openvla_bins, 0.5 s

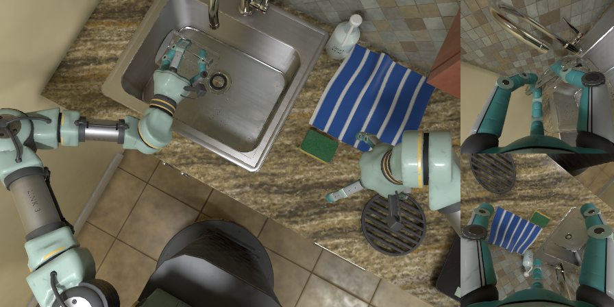R 272 45 729, 1 16 99, -88 -46 8, 142, tips 0 -82 147, 71 41 147, -71 41 147. L -102 -261 877, 33 -92 24, 80 40 45, 28, tips 0 38 146, 6 -4 143, -18 -10 147. Camera 1042, -1 -16 -99

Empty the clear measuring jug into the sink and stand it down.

128 128 128 128 128 128 255 128 128 128 128 128 128 128 128 128 89 105 129 92 186 120 23 128 128 128 128 128 128 128 128 128
